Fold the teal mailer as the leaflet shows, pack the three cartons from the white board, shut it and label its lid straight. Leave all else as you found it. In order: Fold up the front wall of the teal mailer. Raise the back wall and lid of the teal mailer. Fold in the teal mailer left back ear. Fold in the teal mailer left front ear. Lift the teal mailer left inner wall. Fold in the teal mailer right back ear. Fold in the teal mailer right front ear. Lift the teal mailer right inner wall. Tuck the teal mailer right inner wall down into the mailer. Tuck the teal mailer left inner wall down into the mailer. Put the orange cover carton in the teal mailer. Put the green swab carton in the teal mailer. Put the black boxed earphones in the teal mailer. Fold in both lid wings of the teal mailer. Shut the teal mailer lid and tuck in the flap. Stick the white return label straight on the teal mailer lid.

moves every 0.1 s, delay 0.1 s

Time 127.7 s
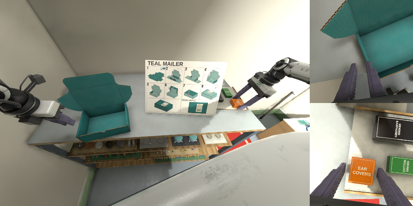C549 R631626357476597502507500600075e623540288 L401603309498597524600504495022e371530225 E480549

L475485512492537503500
L477486516493537503500
L478488518493537504500
L480489522493538504500
L482490525493538504500
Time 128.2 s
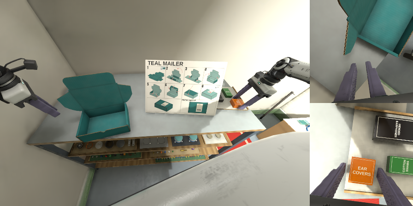C549 R631625357476597502507500600075e623539288 L388594317504600509572503431022e375527234 E480549

L484491527493537504500
L485491526494534504500
L490495516497521503500
L496499505499507502500
hold
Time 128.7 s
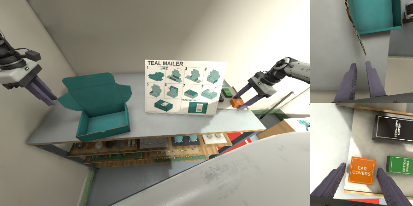C549 R631626357476597502507500600075e623539288 L382590328502600497526496403022e388526255 E480549

hold
L499500501
hold
R500500500500500500492
hold
hold
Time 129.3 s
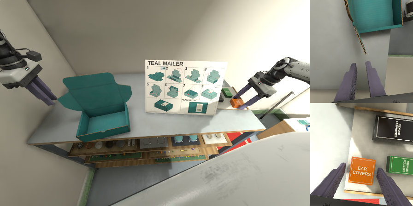C549 R631626357476597502507500600075e623539288 L381590328501600497526497403022e389526256 E480549

R500500500500500500492
R500500500500500500492
R500500500500500500492
R500500500500500500492
R500500500500500500492
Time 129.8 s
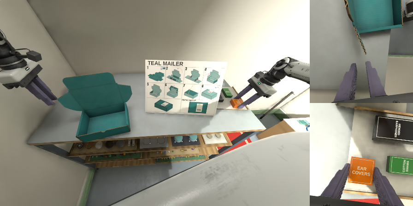C549 R631626357476597502507500600054e623539288 L381590328501600497526497403022e389526256 E480549

hold
R500500500500500500492
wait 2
R500485497
R500459491
R496450478500499501500
R488464463500498501500
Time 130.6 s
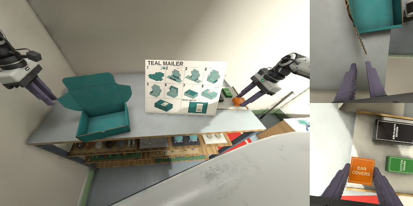C549 R631617355476597502507500600053e626537283 L381590328501600496526496403022e388526255 E480549

R480478455e518509448
R466483456499498501500e513512452
R452486461499497501500e507512465
R440491475
R433496489498498501500
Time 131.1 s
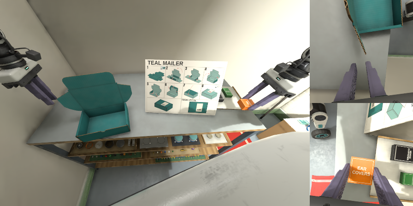C549 R616603334477597502504499600053e634541258 L381590328501600497526497403022e389526256 E480549

R429497495
R429497496
R429496495500499502500
R429497496500498502500
R429497496
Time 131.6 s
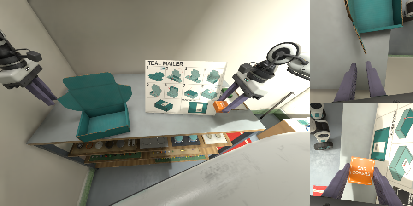C549 R583601331477597501502500600053e633539265 L381590328501600497526497403022e389526256 E480549

R429498496499498501500
R429499497499497501500
R429500497500495501500e468486552 Le500501500
R428501497500494501500e461485552
R429501498500494501500e454487550
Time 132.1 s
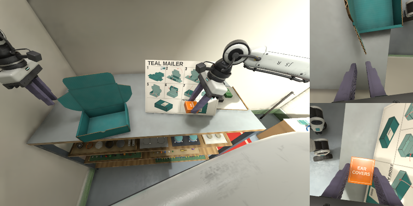C549 R544600329476597499498500600053e621533291 L381590328500600497526497403022e388526256 E480549

R429503497499493501500e447490547
R429502498500493501500e444492541
R429502498500494501500e440493535
R429502497500494501500
R429502495500494501500
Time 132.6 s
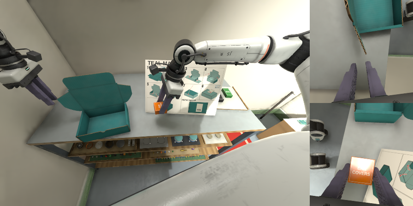C549 R506600328477597497486500599053e591527315 L381590328500600497526497403022e388526256 E480549

R429502493500495501500
R430502489500497501500
R431501486501498501500
R431501484e434500496
R430501483500499502500e434501490
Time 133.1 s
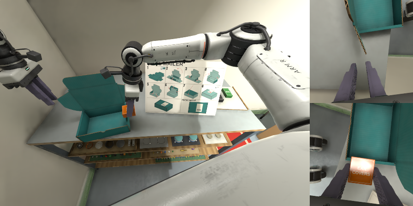C549 R464601323478597494477500597053e554528322 L381590328500600497526497403022e389526256 E480549

R431501483500499501500
R432503484500499501500
R436513485
R445527486501499501500
R466546492501499501500
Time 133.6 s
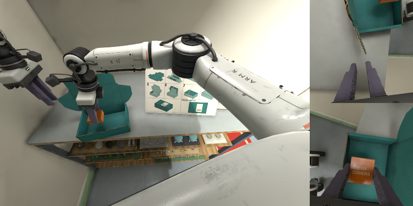C549 R428603315477597493475501597053e518532312 L381590328500600497526497403022e389526256 E480549

R486559497
R497547500
R499526500
R500511500
hold
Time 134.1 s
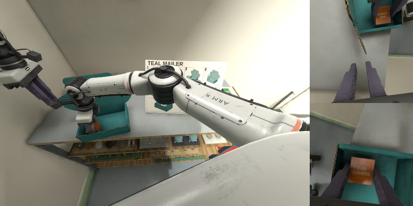C549 R419625312477597494474500597053e507545303 L381590328500600497526497403022e388526255 E480549

hold
hold
R500500500500500500511
hold
hold
hold
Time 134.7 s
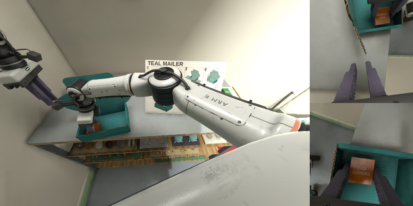C549 R419626312477597494474500597064e507546303 L381590328501600497526497403022e388526256 E480549

R502483500
R504453501
R518443505500501501500
R541457509499503501500
R559475514499505501500
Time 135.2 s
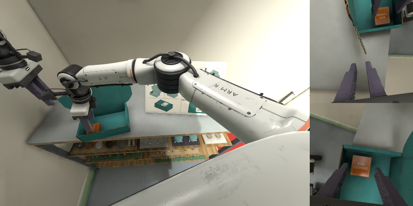C549 R422611313476597495475499597064e513536309 L381590328501600497526497403022e389526256 E480549

R568488516499506501500
R572496517499506501500
R573498517499506501500e574491512
R574498517498506500500
R574498516498507500500
